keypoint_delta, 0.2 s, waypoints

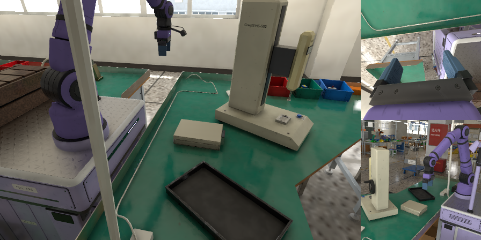R -81 245 1115, -2 100 3, -15 2 -99, 93. Camera 614, 0 51 86, 100 0 0

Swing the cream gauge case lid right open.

R533526468474492509502504520
